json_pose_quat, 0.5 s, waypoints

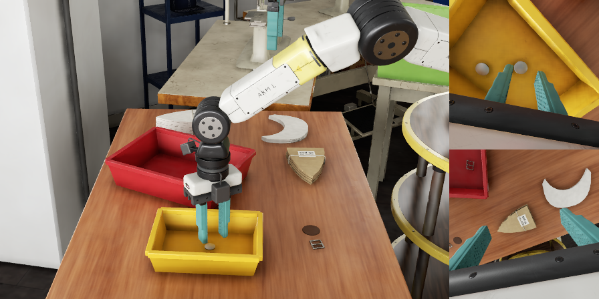R 630 -56 334, 0 0 -100, 0 -100 0, 110. L 691 406 41, 0 0 -100, -78 -63 0, 36. Camera 464 1446 777, 17 -88 -45, -98 -20 1
{"right": {"position": [0.630, -0.056, 0.334], "rotation": [0.001, 1.000, 0.000, -0.001], "gripper": 0.110}, "left": {"position": [0.691, 0.406, 0.041], "rotation": [0.000, -0.902, 0.431, 0.001], "gripper": 0.036}}

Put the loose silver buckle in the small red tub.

{"right": {"position": [0.629, -0.056, 0.334], "rotation": [0.000, 1.000, 0.000, 0.000]}, "left": {"position": [0.602, 0.380, 0.100], "rotation": [-0.001, -0.873, 0.488, -0.001], "gripper": 0.042}}
